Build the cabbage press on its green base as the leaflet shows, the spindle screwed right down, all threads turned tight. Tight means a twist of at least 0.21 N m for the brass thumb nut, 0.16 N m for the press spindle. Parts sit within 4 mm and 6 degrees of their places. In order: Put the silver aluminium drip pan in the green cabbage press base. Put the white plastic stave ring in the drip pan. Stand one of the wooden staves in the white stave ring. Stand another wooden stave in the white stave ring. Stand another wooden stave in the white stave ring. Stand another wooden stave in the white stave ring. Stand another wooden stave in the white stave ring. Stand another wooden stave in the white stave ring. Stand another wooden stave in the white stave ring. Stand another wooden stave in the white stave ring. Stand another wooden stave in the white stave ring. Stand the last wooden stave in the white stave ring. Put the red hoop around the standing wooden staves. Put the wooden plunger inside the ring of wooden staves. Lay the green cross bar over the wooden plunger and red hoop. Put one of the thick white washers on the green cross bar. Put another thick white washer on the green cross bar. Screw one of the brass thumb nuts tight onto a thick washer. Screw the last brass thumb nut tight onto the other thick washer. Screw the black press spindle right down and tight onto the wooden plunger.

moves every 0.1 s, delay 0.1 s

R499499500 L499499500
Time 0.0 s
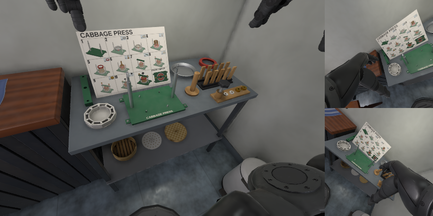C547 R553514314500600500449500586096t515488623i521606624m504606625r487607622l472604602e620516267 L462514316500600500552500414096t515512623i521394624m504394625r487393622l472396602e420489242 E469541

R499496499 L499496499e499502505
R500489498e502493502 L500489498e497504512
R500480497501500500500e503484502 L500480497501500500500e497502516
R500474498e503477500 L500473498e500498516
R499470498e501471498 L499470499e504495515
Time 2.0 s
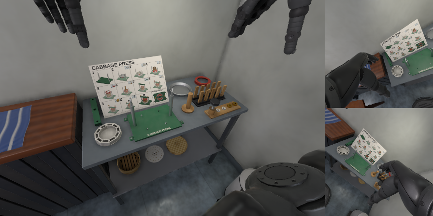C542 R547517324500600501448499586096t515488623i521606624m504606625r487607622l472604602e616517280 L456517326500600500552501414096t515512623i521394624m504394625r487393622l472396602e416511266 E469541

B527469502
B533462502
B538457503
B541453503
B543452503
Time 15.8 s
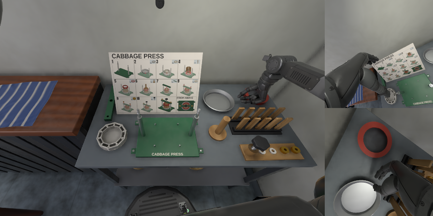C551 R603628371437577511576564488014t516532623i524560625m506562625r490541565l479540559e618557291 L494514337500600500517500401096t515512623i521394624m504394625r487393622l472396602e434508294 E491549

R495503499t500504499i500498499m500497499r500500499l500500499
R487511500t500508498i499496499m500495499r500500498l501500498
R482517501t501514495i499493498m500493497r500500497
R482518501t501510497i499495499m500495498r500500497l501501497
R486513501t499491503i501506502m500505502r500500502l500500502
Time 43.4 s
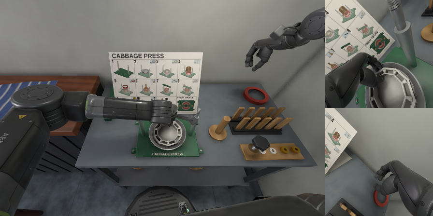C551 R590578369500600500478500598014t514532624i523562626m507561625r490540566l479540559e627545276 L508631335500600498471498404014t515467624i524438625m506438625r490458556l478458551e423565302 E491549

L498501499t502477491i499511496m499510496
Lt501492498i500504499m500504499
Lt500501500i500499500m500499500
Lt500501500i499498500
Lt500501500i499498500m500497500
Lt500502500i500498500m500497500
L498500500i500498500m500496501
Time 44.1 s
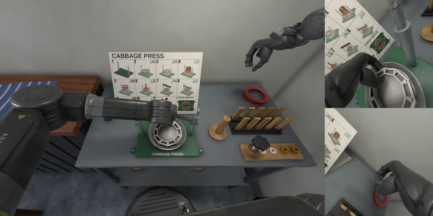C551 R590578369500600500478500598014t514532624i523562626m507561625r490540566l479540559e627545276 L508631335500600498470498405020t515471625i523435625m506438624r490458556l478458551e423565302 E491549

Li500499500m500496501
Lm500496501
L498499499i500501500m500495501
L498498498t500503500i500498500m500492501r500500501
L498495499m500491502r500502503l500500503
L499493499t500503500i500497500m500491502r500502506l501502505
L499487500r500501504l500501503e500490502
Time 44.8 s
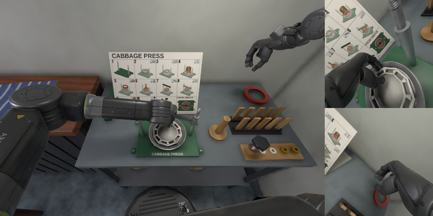C551 R590578369500600500478500598014t514532624i523562626m507561625r490540566l479540559e627545276 L508630334500600497470497404027t515474625i523433625m506431625r490459558l478458553e422564302 E491549

L499481500r500500503l501502505e499486502
L497471501m500502500r500500502e497481502
L492466502m500505499e492480500
L476471510m500505499r500500502l500500502e477483495
L459481518r500500502e464487489
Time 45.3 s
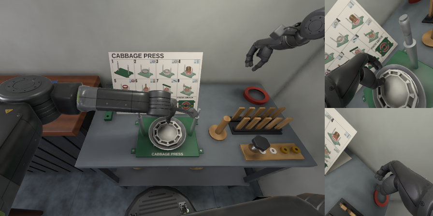C551 R590578369500600500478500598014t514532624i523562626m507561625r490540566l479540559e627545276 L505618335500600497470497404030t515475624i523431625m506430626r490460563l479461559e418556302 E491549

L444491522r500500502e457491484
L438496521r500500502e453493479
L435499512e451496474
L434500501e449497468
L437501491e452496465
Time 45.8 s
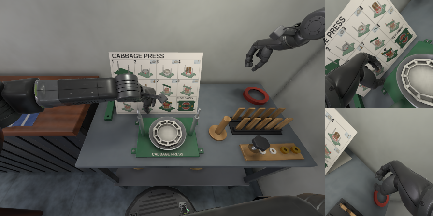C551 R590578369500600500478500598014t514532624i523562626m507561625r490540566l479540559e627545276 L478615344500600497470497405029t515475624i523431625m506431625r490460566l478461560e395553290 E491549

L440501487
L449501485
L457501486
L467501488
L476500490
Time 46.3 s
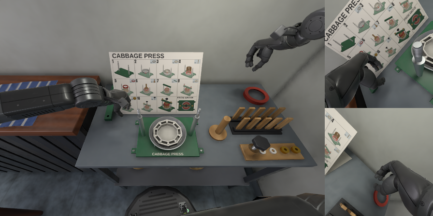C551 R590578369500600500478500598014t514532624i523562626m507561625r490540566l479540559e628545276 L452616338500600497470497404029t515475624i523431625m506431625r490460566l478461560e378552273 E491549

L487500494
L495500497
hold
hold
B500500499
B500501492
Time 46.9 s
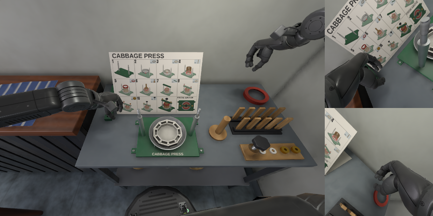C551 R590578369500600500478500598014t514532624i523562626m507561625r490540566l479540559e628545276 L448616336500600497470497405029t515475624i523431625m506431625r490460566l478461560e375552270 E491549

B500502478
B500504461
B500505447
B499506438
B499507432
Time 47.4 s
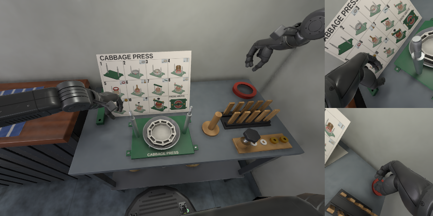C551 R590578369500600500478500598014t514532624i523562626m507561625r490540566l479540559e628545272 L448616336500600497470497405029t515475624i523431625m506431625r490460566l478461560e376552273 E491549

B500508429
B500507431
B500506438
B500505447
B500504461
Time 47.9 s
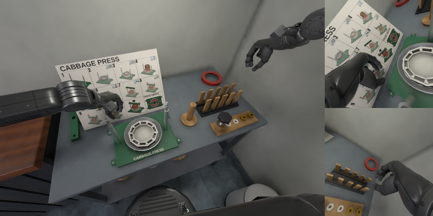C551 R590578369500600500478500598014t514532624i523562626m507561625r490540566l479540559e628545274 L448616336500600497470497405029t515475624i523431625m506431625r490460566l479461560e376552273 E491549

L499499499 B499502476
hold
hold
hold
hold
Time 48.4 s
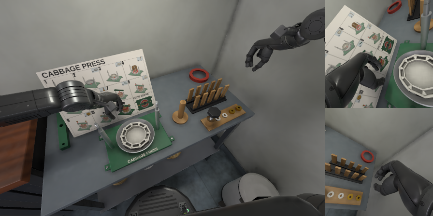C551 R590578369500600500478500598014t514532624i523562626m507561625r490540566l479540559e627545276 L448616336500600497470497405029t515475624i523431625m506431625r490460566l479461560e375552271 E491549

R486506497500498500500t501498500i500501499m500502500 L490491495500496500500
R473514495500497500500 L480482491501492500500
R459522492500495500500 L467476486501491500500
R452525492500494500500 L459476482500492500500
R445530491500494500500 L451476479500492500500
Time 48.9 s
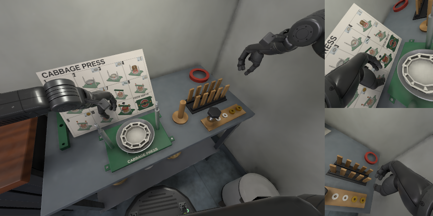C551 R579584367500600500474500596018t515530624i523563625m507563625r490540566l479540559e626547279 L439610332500600498480498402029t515475624i523431625m506431625r490460566l479461560e369550260 E491549

R442533491500494500500 L446476478500491500500
R442534490500494500500e488503522 L442476481501489500500
R445533491501495500500 L442475486500489500500
R453530492501495500500 L441474492500489500500
R462527494500494500500 L441474498500489500500
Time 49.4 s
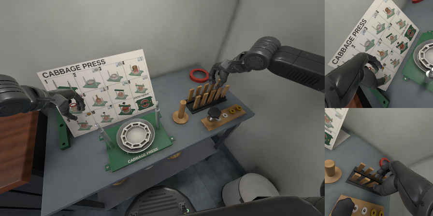C551 R552601363500600500464500593018t515530624i523563625m507563625r490540566l479540559e620549290 L412598324500600499496499400029t515475624i523431625m506431625r490460566l479461560e362548236 E491549

R473522496500494500500 L441474503500489501500
R483517498500494500500 L443473506500490501500
R492511498 L445473509501490501500
L448475510501491500500
L456478510501492500500
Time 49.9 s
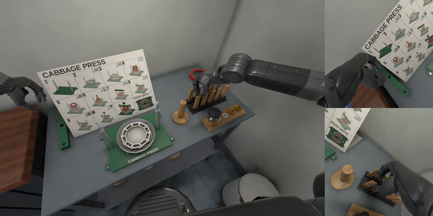C551 R542610362500600500457500590018t515530624i523563625m507563625r490540566l479540559e617552294 L384585326500600500514500401029t515475624i523431625m506431625r490460566l479461560e361547228 E491549

Re500501500 L463481509500493501500e501493504
L472486507500495501500
R501499500 L480489505500496501500
L489494503
hold
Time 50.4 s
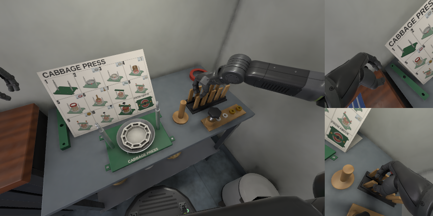C551 R542610362500600500457500590018t515530624i523563625m507563625r490540566l479540559e617552294 L368578330500600500524500403029t515475624i523431625m506431625r490460566l479461560e362545230 E491549

hold
hold
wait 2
R502500500 L502499499
hold
L502499500
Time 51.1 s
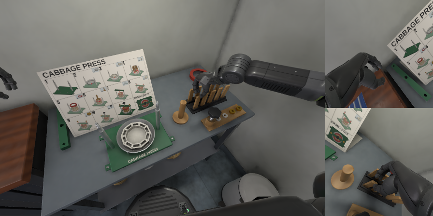C551 R542610362500600500457500590018t515530624i523563625m507563625r490540566l479540559e617552294 L368578330500600500524500403029t515475624i523431625m506431625r490460566l479461560e362545230 E491549

hold
hold
hold
R501505499
R501510498500500501500
R501512498
